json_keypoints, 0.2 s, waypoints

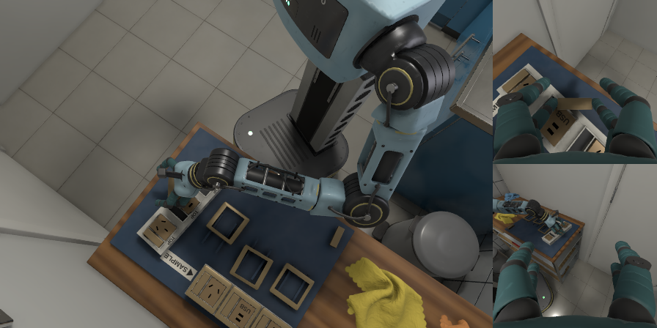R 359 -300 409, 52 70 -49, 82 -57 5, 112, tips 19 -66 131, 19 66 131, -19 66 131, -19 -66 131. L 525 82 93, 58 -33 -74, -49 -87 0, 69, tips 19 43 131, 19 -43 131, -19 -34 133, -19 34 134. Base. Camera 463 343 987, -15 -23 -96, -86 51 2
{"right": {"points": [296.7, -384.0, 467.0, 304.9, -262.2, 405.1, 413.0, -337.0, 412.2], "thumb": [18.6, -65.8, 131.2], "index": [18.6, 65.7, 131.2], "middle": [-18.6, 65.7, 131.2], "ring": [-18.6, -65.7, 131.2]}, "left": {"points": [455.2, 121.2, 181.7, 503.1, 42.7, 92.6, 547.3, 120.4, 92.7], "thumb": [18.6, 42.9, 131.1], "index": [18.6, -42.7, 131.0], "middle": [-18.6, -34.3, 133.1], "ring": [-18.6, 34.0, 133.6]}, "base": [0.0, 0.0, 0.000]}

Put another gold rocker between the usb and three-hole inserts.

{"right": {"points": [296.5, -383.7, 467.1, 304.8, -261.9, 405.1, 412.9, -336.8, 412.4]}, "left": {"points": [454.0, 121.3, 183.3, 517.6, 54.9, 94.2, 544.6, 140.1, 94.7], "thumb": [18.6, 43.3, 131.0], "index": [18.6, -43.0, 131.0], "middle": [-18.6, -25.3, 132.6], "ring": [-18.6, 25.3, 132.5]}, "base": [-0.1, -0.1, 0.000]}
